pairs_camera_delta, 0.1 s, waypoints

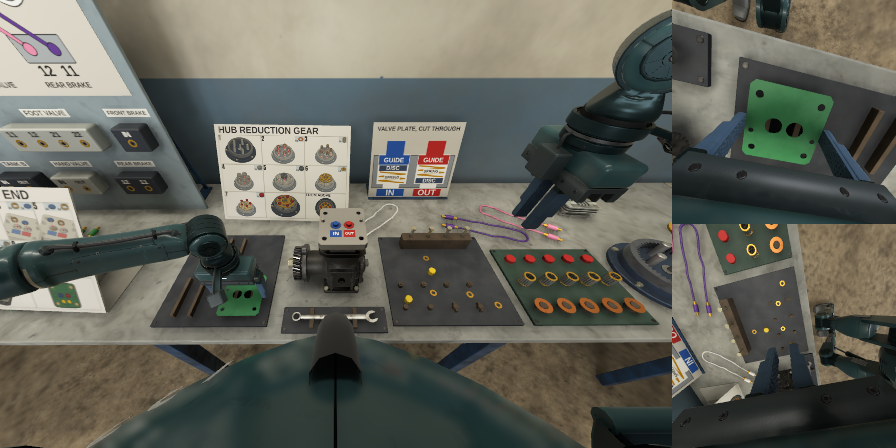R 304 -14 356, 0 70 72, 1 72 -70, 17. L -231 167 549, 0 70 72, -100 1 -1, 99. Base. Head 0 46. Camera 1324, 0 -70 -72

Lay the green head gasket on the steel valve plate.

R: position x=-1 y=+1 z=+0 rotation rx=+0.0 ry=-0.4 rz=-0.2 | L: position x=+0 y=-8 z=-8 rotation rx=-0.2 ry=+0.2 rz=+0.1 grip=-3 | base forward=+0 left=+0 turn_left=+0.0 | head pan=-0.1 tilt=-0.1
